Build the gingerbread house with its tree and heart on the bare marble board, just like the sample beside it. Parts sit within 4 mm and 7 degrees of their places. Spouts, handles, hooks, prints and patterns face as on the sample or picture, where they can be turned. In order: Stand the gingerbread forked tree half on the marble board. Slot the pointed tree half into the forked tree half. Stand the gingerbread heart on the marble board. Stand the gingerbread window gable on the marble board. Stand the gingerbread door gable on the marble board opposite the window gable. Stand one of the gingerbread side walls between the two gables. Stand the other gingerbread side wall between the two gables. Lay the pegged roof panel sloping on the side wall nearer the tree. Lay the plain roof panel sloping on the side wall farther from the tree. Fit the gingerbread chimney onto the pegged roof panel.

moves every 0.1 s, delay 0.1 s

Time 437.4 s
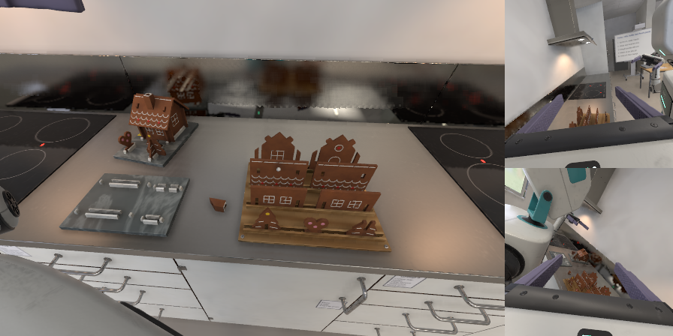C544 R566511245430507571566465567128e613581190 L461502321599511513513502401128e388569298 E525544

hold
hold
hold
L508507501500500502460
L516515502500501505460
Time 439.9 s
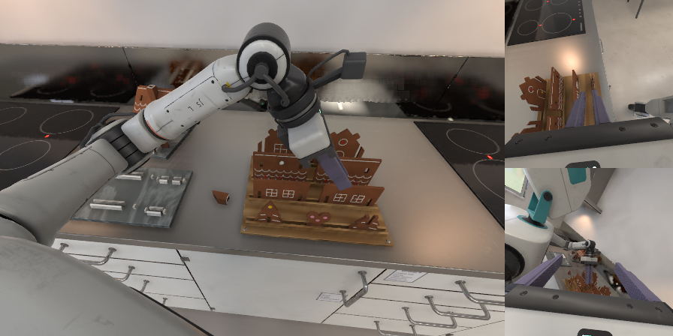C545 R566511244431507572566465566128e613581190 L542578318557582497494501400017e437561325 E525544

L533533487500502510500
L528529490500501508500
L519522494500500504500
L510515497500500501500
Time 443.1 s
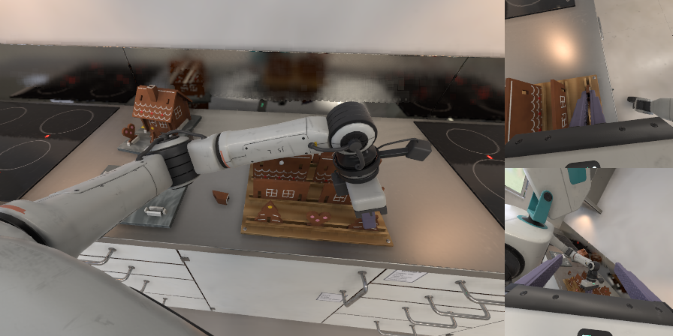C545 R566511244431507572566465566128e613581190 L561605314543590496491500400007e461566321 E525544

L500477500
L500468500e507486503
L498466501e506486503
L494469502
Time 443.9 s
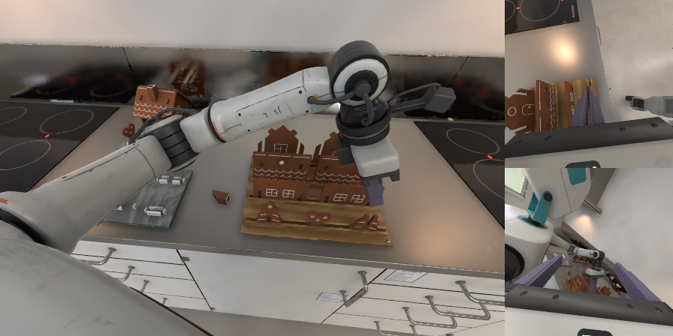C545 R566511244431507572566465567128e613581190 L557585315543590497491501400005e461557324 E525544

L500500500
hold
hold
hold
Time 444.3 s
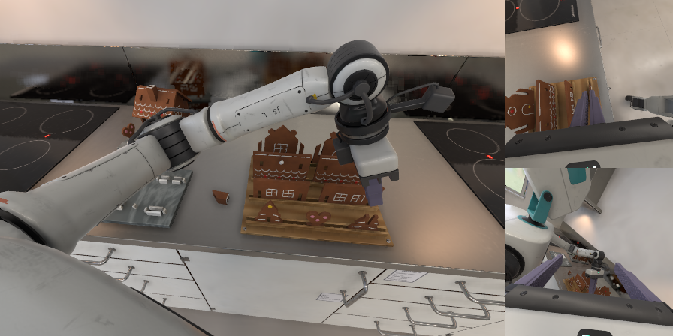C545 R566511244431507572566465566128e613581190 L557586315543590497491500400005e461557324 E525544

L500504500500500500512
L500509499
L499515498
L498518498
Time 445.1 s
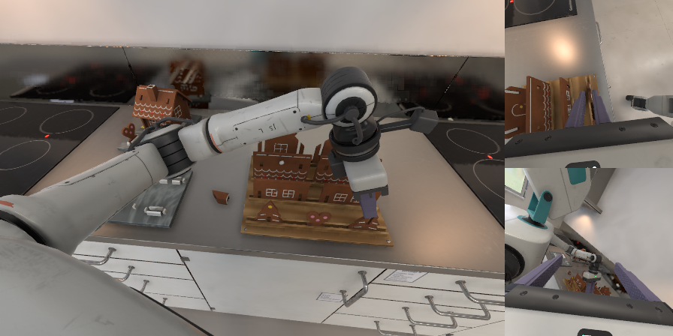C545 R566511244431507572566465566128e613581189 L556593314543590496491500400017e458561323 E525544

L500501501
hold
hold
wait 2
L502505500499499500500
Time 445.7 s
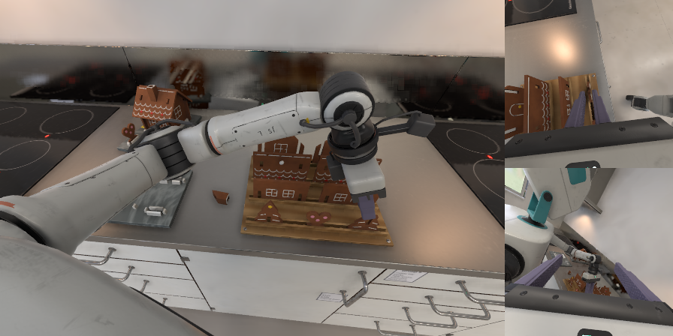C545 R566511244431507572566465566128e613581190 L556594314543590496491500400017e458562323 E525544

L504510500
L507516499
L509520498
L508517499
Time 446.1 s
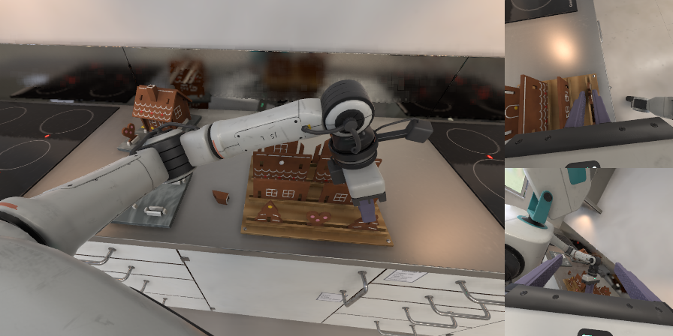C545 R566511244431507572566465566128e613581190 L558598314543590496492500400017e459564322 E525544

L506511500
L503507499
L502504499
hold
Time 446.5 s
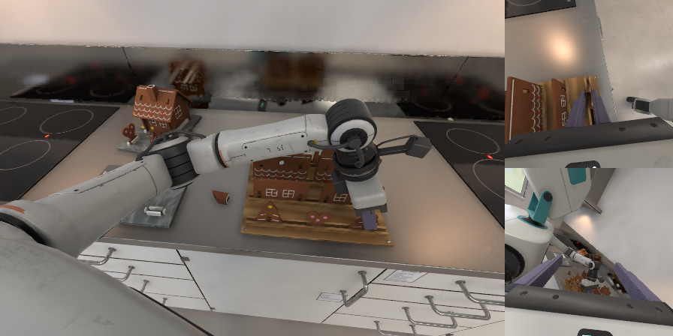C545 R566511244431507572566465566128e613581189 L561604314543590496492499400017e460566321 E525544

hold
L500500501500499499490
hold
L500500500500500500500
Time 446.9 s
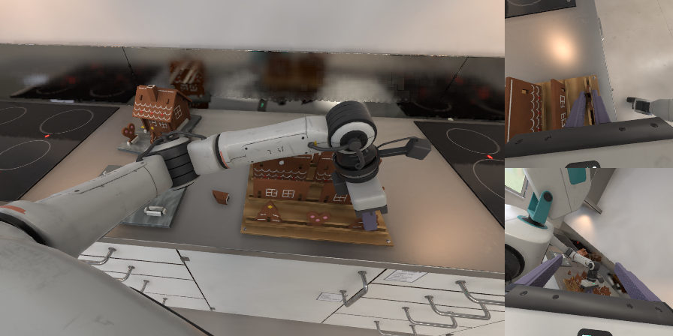C545 R566511244431507572566465566128e613581190 L561605314543590496492500400017e460566321 E525544

hold
hold
hold
L500499500
L500495500
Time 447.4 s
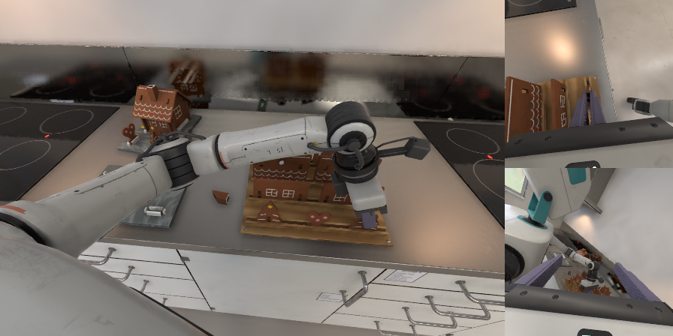C545 R566511244431507572566465566128e613581190 L561605314544590496492499400007e460566320 E525544

L500488500
L500477500
L499469500
L497466501
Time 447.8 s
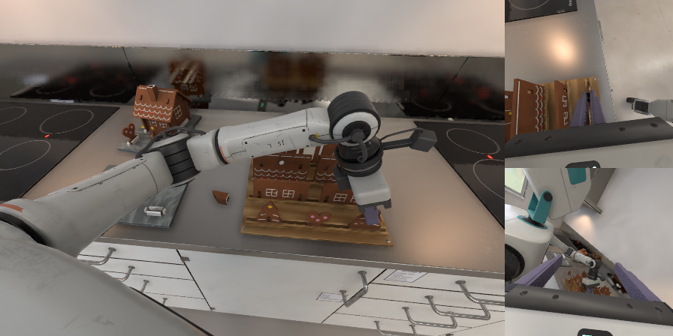C545 R566511244431507572566465566128e613581190 L561599314544590496492499400007e461564321 E525544

L494469502
L481475506
L467481510
L457486514e465501507
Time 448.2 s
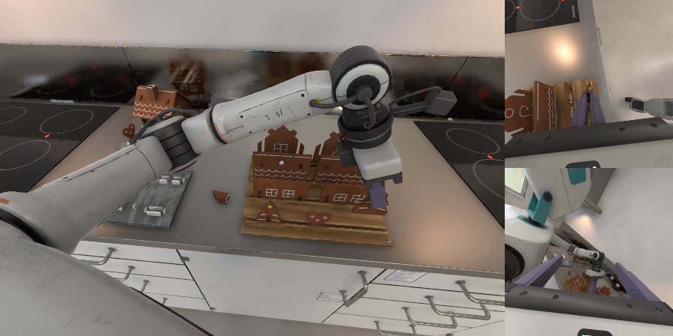C545 R566511244431507572566465566128e613581190 L557586315544590496493500400007e460557324 E525544

L453491515
L451495515
L450497515
L450498516
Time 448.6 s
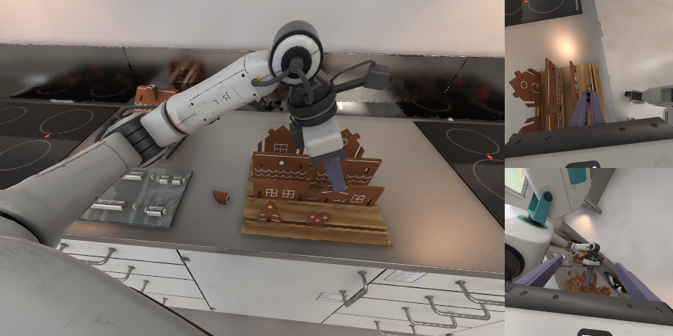C545 R566511244431507572566465567128e613581190 L537581321544590496493500400007e442558326 E525544

L450498516500501501500
L451498516
L451498515
L451498515
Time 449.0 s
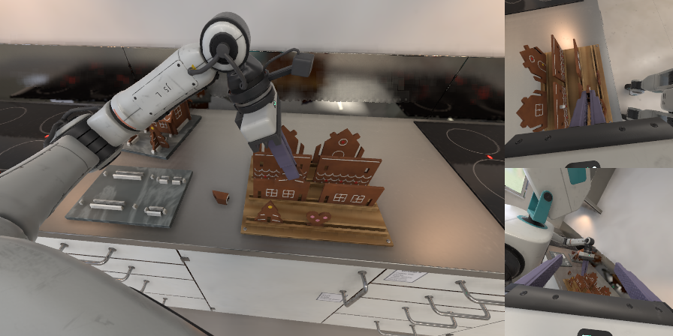C545 R566511244431507572566465567128e613581190 L515580328544590496492500400007e421558324 E525544

L450498516
L450498516
L451498515501500501500
L451498515
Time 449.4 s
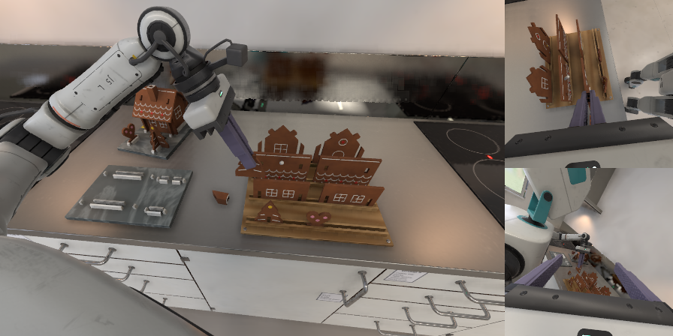C545 R566511244431507572566465567128e613581190 L493579334544590496492499400007e402556316 E525544

L451498516
L451498516
L450498516
L450500515
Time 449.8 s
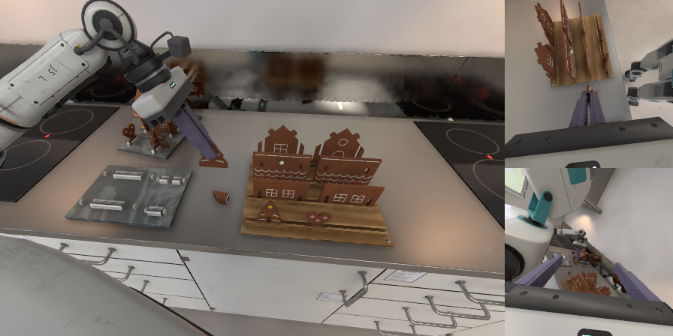C545 R566511244431507572566465567128e613581190 L471577341544590497492500400007e386550305 E525544

L451502515
L453504515
L456508514
L467515510
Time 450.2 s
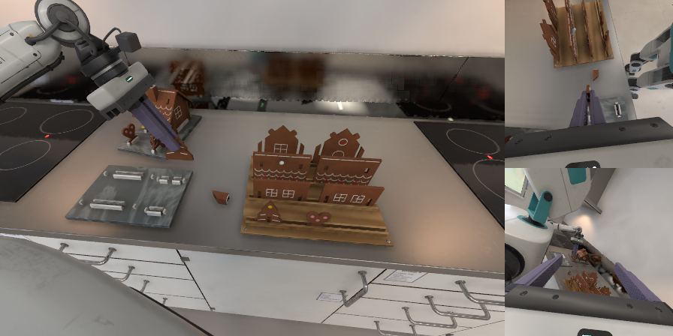C545 R566511244431507572566465566128e613581190 L449578348544590496492500400007e376542294 E525544

L480522506
L491529502
L497533501
L500527500
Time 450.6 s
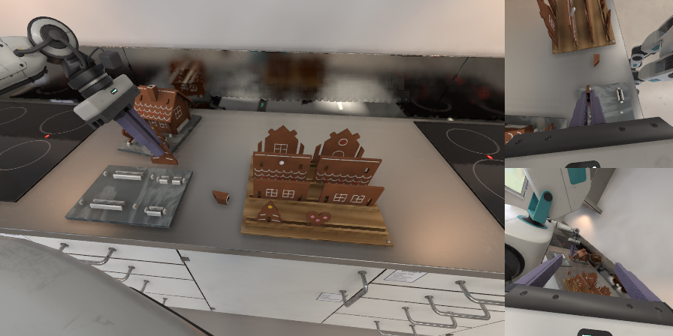C545 R566511244431507572566465566128e613581190 L439587351544590496492500400007e372537289 E525544

L500518500
L500509500
L500505499
hold
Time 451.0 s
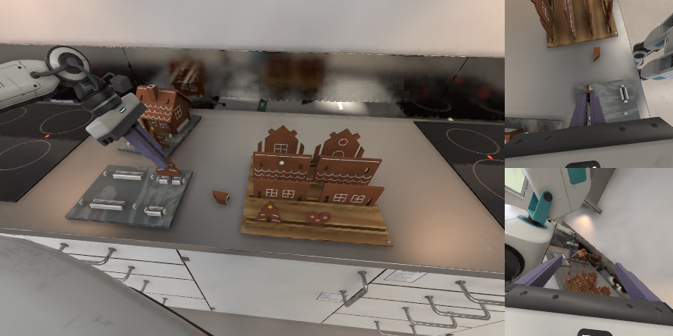C545 R566511244431507572566465566128e613581190 L439596351544590496492500400007e372537288 E525544

hold
hold
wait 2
L499504501
L498508502
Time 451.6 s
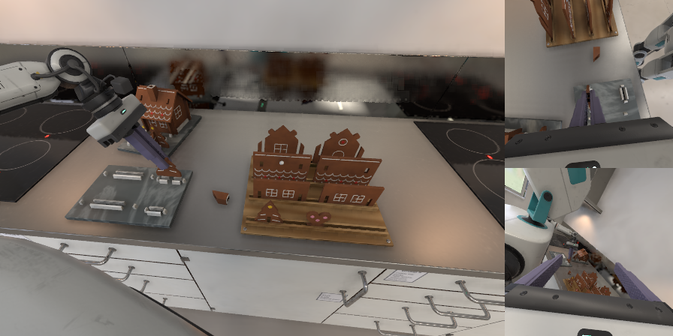C545 R566511244431507572566465566128e613581190 L439596351544590497492500400007e372537288 E525544

L498510501499500500500
L499510500
L500508500
L500506500
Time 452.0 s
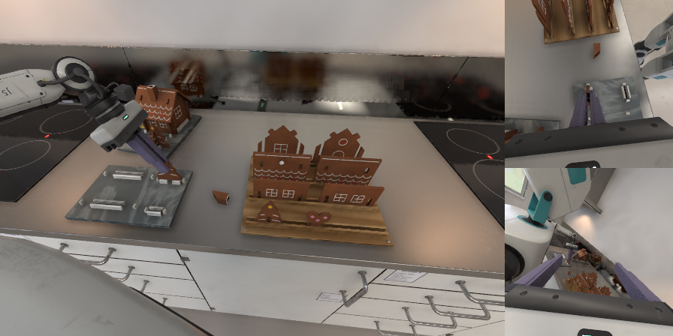C545 R566511244431507572566465566128e613581190 L438601351544590496492499400007e372537289 E525544

L500505500
L500504500
hold
hold
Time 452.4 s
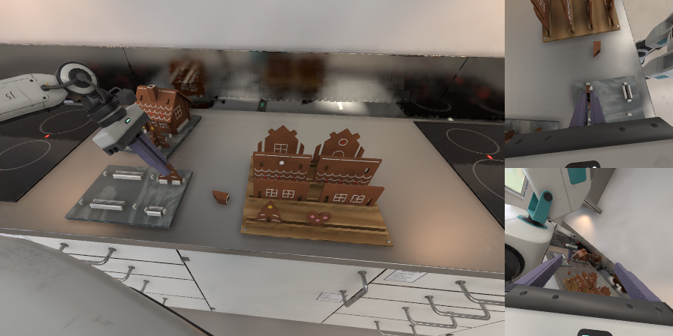C545 R566511244431507572566465566128e613581190 L438603351544590496492499400007e372538289 E525544

hold
L500500500500500500510
hold
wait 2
L499497500
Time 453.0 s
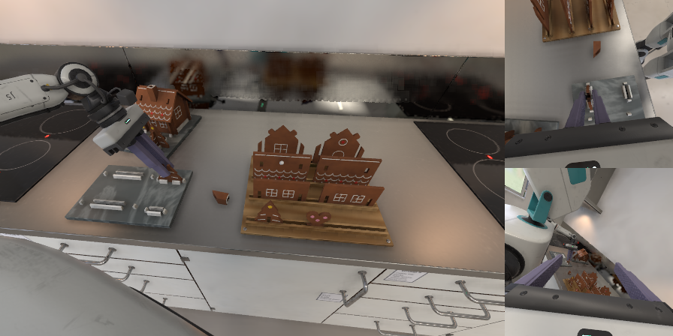C545 R566511244431507572566465566128e613581190 L438603351543590496492499400017e372538289 E525544

L497493501
L493485501
L489477501
L491475499
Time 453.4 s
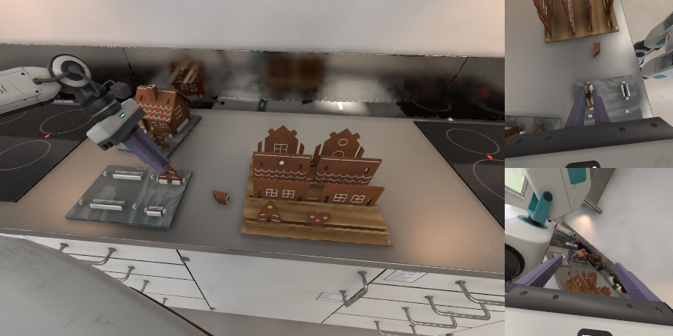C545 R566511244431507572566465566128e613581190 L436598351544590496492499400017e372537288 E525544

L499478496
L513483491
L526490486
L537494482
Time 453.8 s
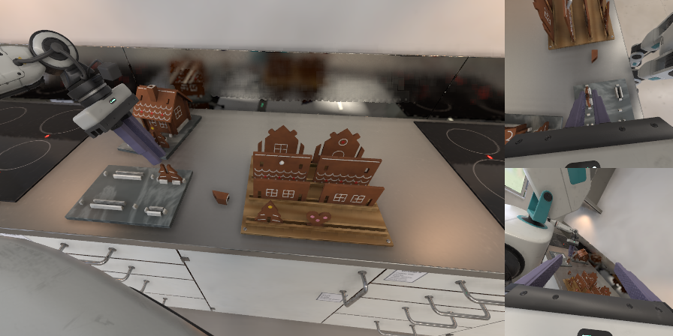C545 R566511244431507572566465566128e613581190 L438589349543590496492500400017e371534287 E525544

L543496479
L545496478
L545496478
L545495478
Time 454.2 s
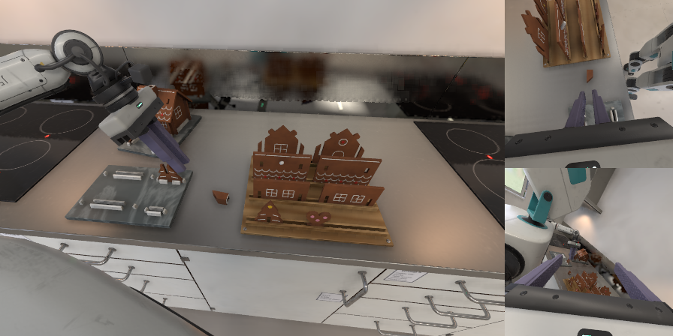C545 R566511244431507572566465566128e613581190 L457587339543590496492499400017e374540291 E525544

L545495478
L546495478
L546496478e530520528
L545496478
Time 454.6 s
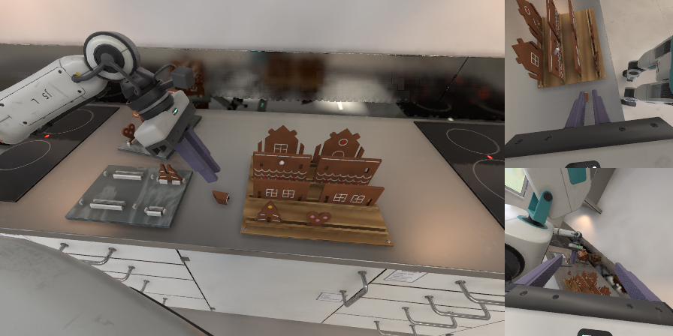C545 R566511244431507572566465566128e613581190 L477585330543590496492500400017e383551302 E525544

L544495478
L541497480
L536502483
L526506489
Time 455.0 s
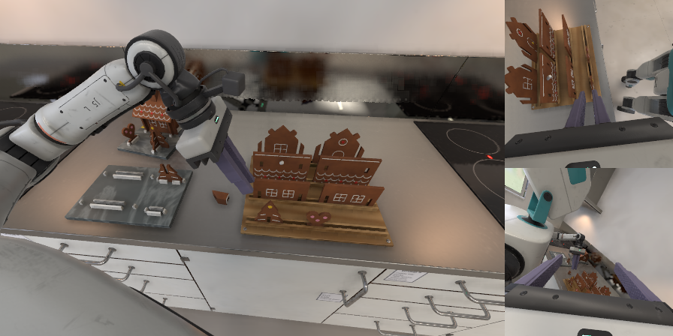C545 R566511244431507572566465566128e613581190 L496584321543590496492500400017e399558314 E525544

L515508494
L507507498
L503505499
hold
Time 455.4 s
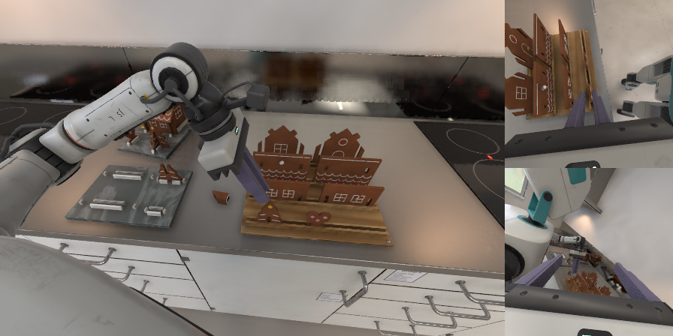C545 R566511244431507572566465566128e613581190 L502587319543590496492500400017e407561317 E525544

L500501500
hold
hold
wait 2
L502504500
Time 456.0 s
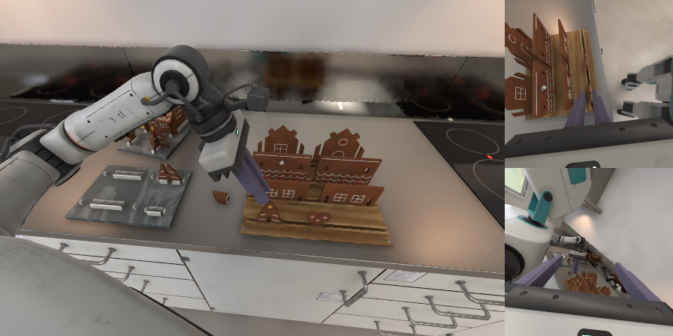C545 R566511244431507572566465566128e613581190 L502588319543590496492500400017e407561317 E525544

L504508500
L507513499
L508516499
L506513500
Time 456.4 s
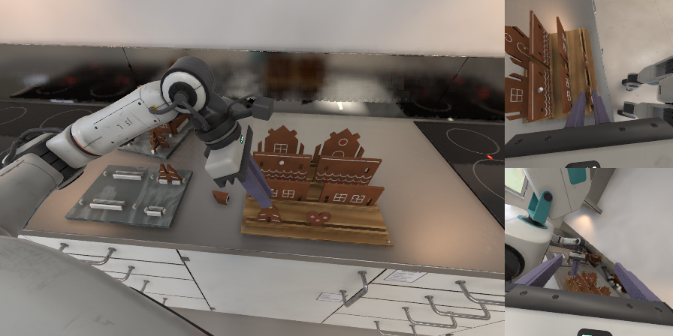C545 R566511244431507572566465566128e613581190 L505592318543590496492500400017e408563317 E525544

L504507500
L503504499
L502503500
hold
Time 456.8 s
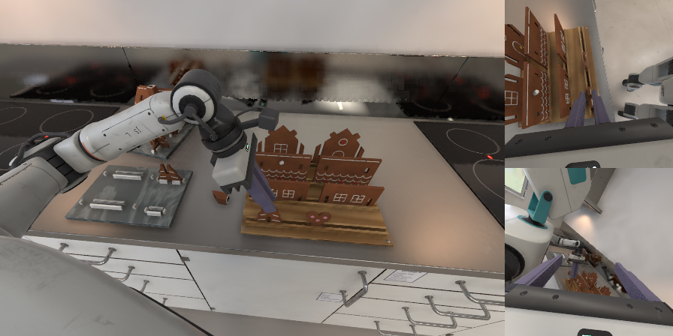C545 R566511244431507572566465566128e613581190 L506595318543590496492500400017e409565317 E525544

L500501500
L500500500501499500491
hold
L500500500500500500500
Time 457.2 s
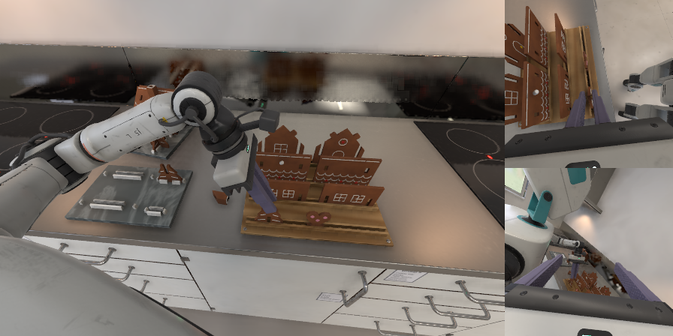C545 R566511244431507572566465566128e613581190 L506596318543590497493500400017e409565317 E525544

hold
hold
hold
L500499500
L499495500
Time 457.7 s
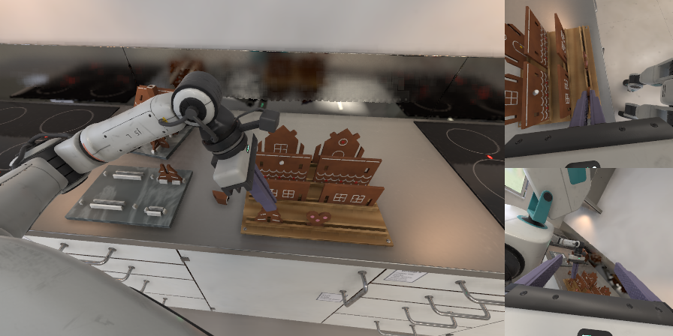C545 R566511244431507572566465566128e613581190 L506596318543590497492500400007e409565317 E525544

L499489500
L499483501500499500500
L497481502500497500500
L490485505500493500500
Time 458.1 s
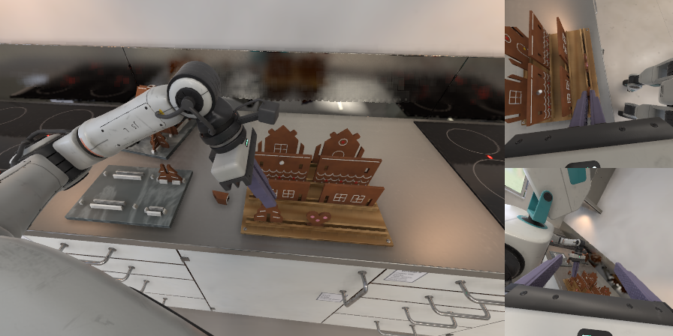C545 R566511244431507572566465566128e613581190 L506591319543590497493500400007e410563318 E525544

L484491509500490500500
L479493512500486500500
L476493513500483500500
L474493514500482500500
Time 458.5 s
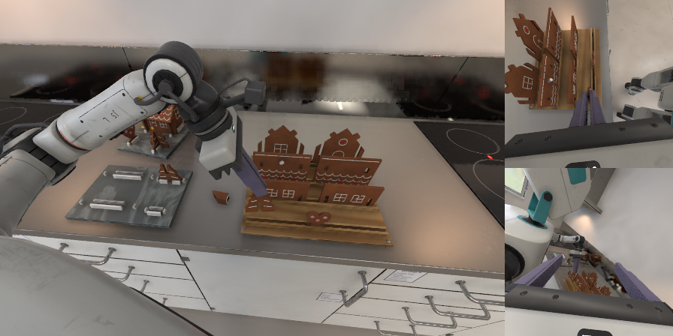C545 R566511244431507572566465567128e613581190 L500586322543590504508500400007e404560316 E525544

L473492514500483501500
L473492514500483501500
L474492514500482500500
L474493514500482500500
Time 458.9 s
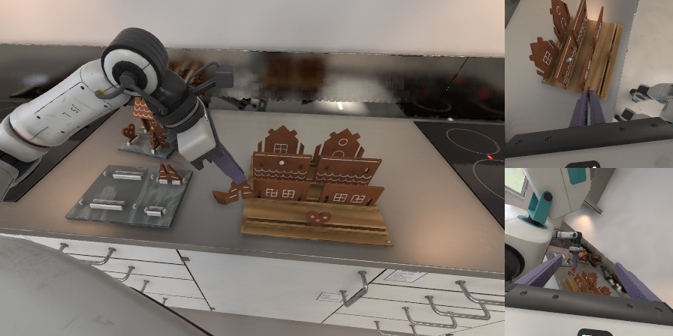C545 R566511244431507572566465567128e613581190 L488582328540590515535501406007e394555311 E525544

L473492514500482500500
L473492514500482500500
L473492514500482500500
L473493514500482501500
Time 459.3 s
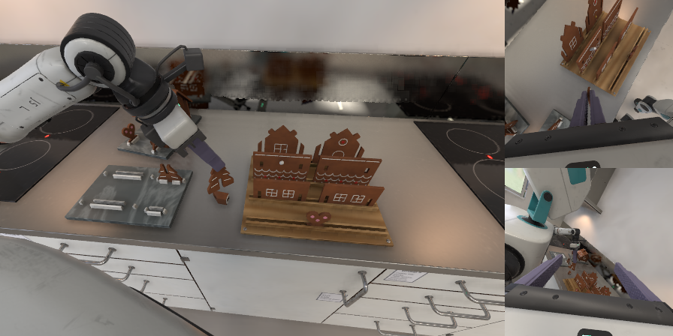C545 R566511244431507572566465567128e613581190 L476579334535590526559500420007e385549305 E525544

L472493513500483501500
L472492513500483500500
L472492513500482500500
L472492514500482500500
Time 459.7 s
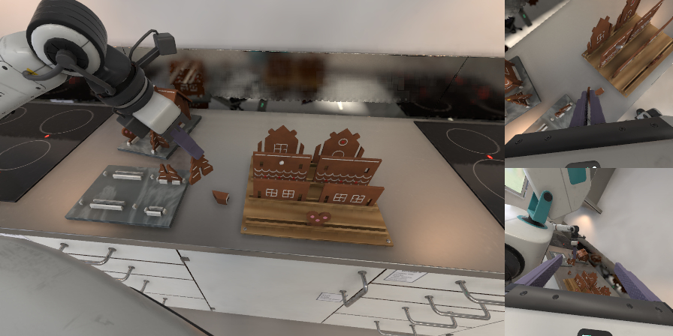C545 R566511244431507572566465566128e613581190 L464576340527590534579500438007e379544299 E525544

L472492514500482500500
L472493513500482500500
L473492513500482501500
L473492513500482501500
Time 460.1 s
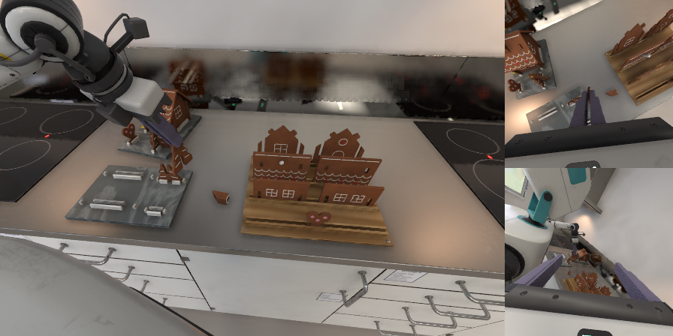C545 R566511244431507572566465566128e613581190 L451572346517590540593500462007e375540294 E525544

L474493512500483500500
L477497509501486500500
L483502507501490500500
L491508504500494501500
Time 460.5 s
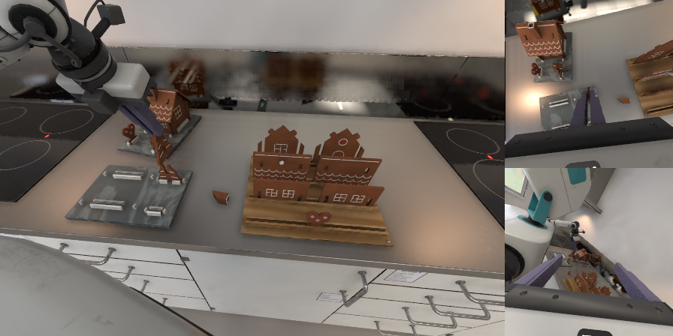C545 R566511244431507572566465566128e613581190 L440569351506590543599500487007e374538291 E525544

L496511502
L499509500500499500500
L499505499
L500502500
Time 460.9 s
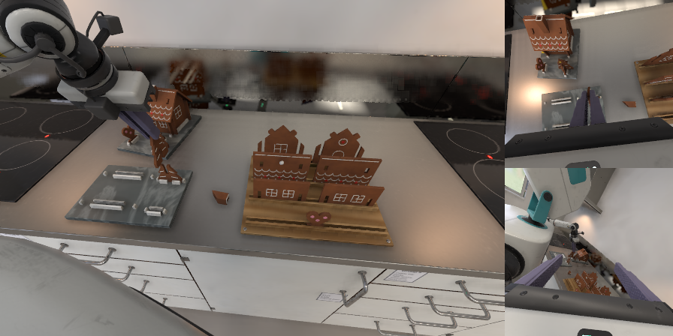C545 R566511244431507572566465566128e613581189 L437573352503590544600500493007e372536289 E525545

hold
hold
hold
hold
L500506499
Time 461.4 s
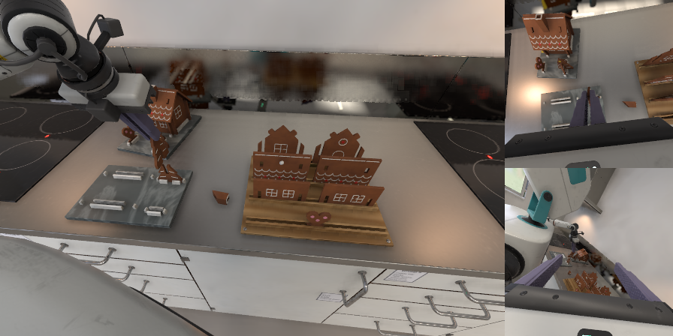C545 R566511244431507572566465566128e613581190 L437574352503590544600500493007e372536289 E525544

L500511499500501499500
L500514499
L500515500
L501517500
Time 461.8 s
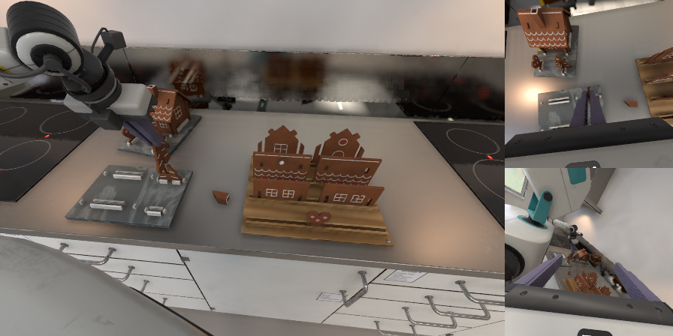C545 R566511244431507572566465566128e613581190 L437578352504590544600500492007e371534286 E525544

L500519500
L500518500
L500516499
L500515500
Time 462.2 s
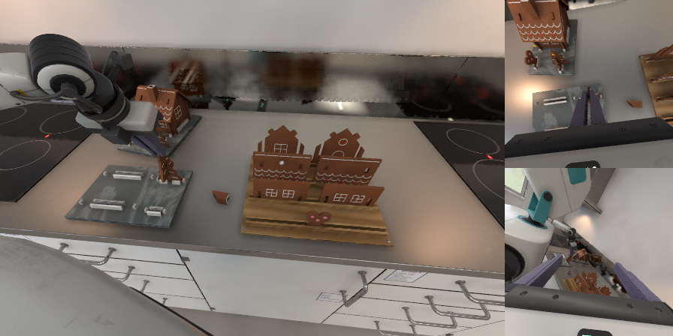C545 R566511244431507572566465566128e613581190 L437586352504590544600500492007e370533285 E525544

L500515500
L500513500
L500510499
L501507500
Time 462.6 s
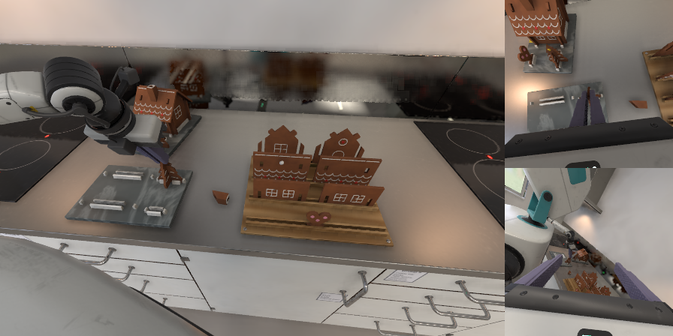C545 R566511244431507572566465566128e613581190 L437592352504590544600500492007e370532284 E525544

L500505500
hold
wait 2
L500501500500500500510
hold
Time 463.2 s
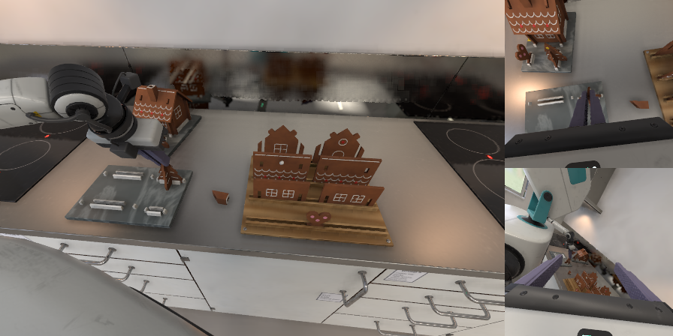C545 R566511244431507572566465566128e613581190 L437594352504590544600499492007e370532284 E525544

hold
hold
L500497499
L500492496
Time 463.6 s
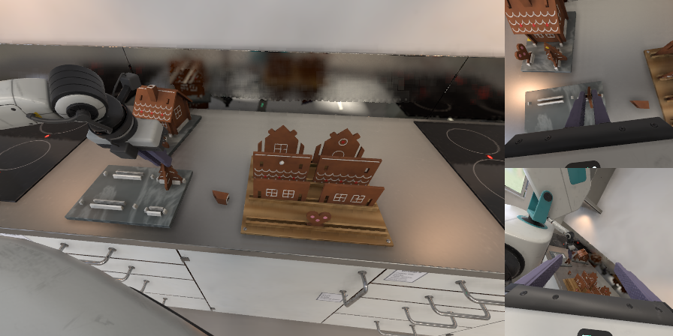C545 R566511244431507572566465566128e613581190 L437594352504590544600500492017e370532284 E525544

L500483492
L499474487
L503473486500503500500
L510481487500506500500
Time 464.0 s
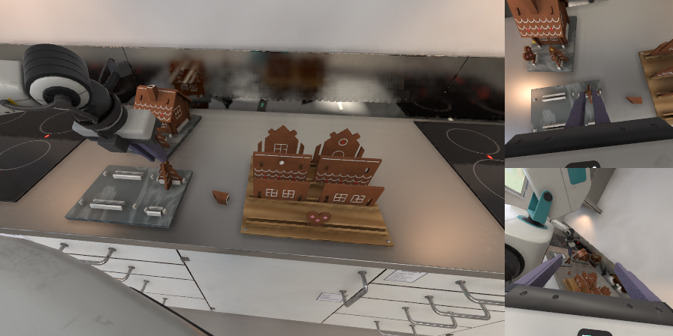C545 R566511244431507572566465566128e613581190 L437586347504590544600499491017e369530282 E525545

L519491489500510500500
L529499490501514499500
L534503490501517498500
L536504489501518498500
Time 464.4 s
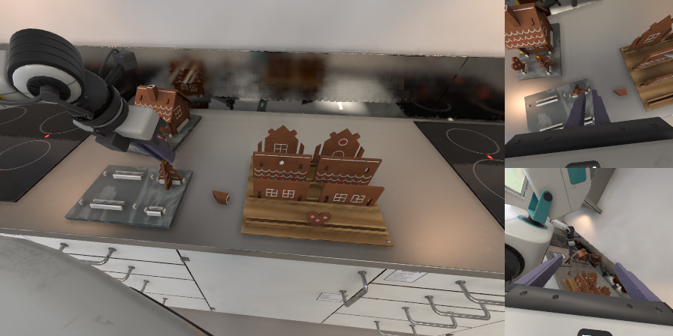C545 R566511244431507572566465566128e613581190 L447582342513589544597499474017e370531283 E525544

L536504489501518498500
L536504489501518498500
L537504489501518498500
L537504489501518498500
